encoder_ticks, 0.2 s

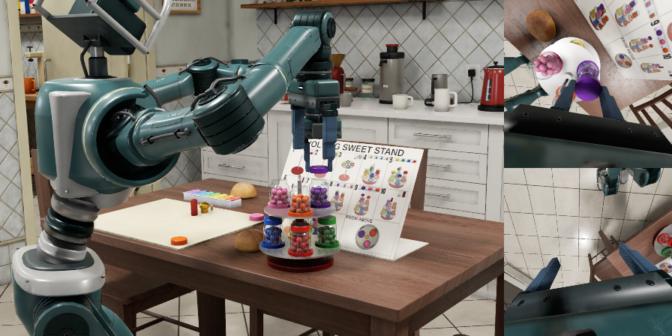R joints 132 76 -100 113 -67 114 -139, 339 -362 370, -1 0 -100, 0 100 0, 110. L joints 105 14 -107 60 109 -86 -70, 579 93 239, 1 0 -100, 91 -40 1, 44. Torso joints 365. Base. Camera -233 -1522 575, 36 92 -18, 93 -37 -2
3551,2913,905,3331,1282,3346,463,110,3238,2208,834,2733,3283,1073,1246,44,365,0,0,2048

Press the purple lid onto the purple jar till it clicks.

3551,2913,905,3330,1282,3346,463,110,3222,2213,832,2742,3272,1089,1252,34,365,0,0,2048
